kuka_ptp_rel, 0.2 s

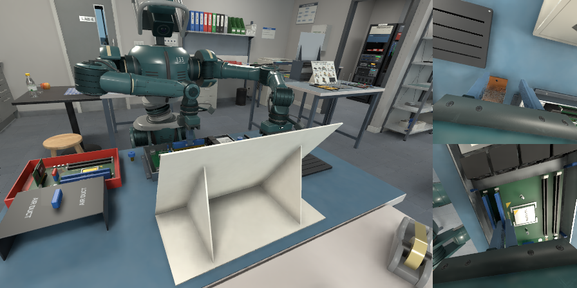R joints 93 11 -99 107 -90 82 5, 350 26 51, 0 -1 -100, 100 0 0, 5. L joints 91 45 -97 78 -88 84 33, 542 289 56, -1 0 -100, 0 -100 0, 63. Torso joints 400. Base. Camera 1068 -214 419, -80 40 -44, 43 90 5

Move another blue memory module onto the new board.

R: PTP_REL {A1 -0.30, A2 -0.07, A3 -0.29, A4 -0.16, A5 -0.35, A6 -0.25, A7 -0.04}
R: GRIP(0.0)
